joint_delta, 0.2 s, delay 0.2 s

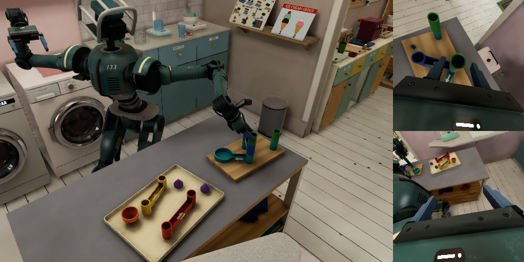R joints 58 78 11 124 -46 90 1, 266 -245 473, 41 73 -55, 89 -46 5, 110. L joints 86 128 -90 107 -130 89 94, 89 740 184, -27 60 -75, 91 41 0, 59. Torso joints 370. Base. Camera 1092 899 889, -76 -32 -57, -39 92 1

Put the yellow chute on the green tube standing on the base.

R501500500500501500500500 L512472549583547557493491 B500500500
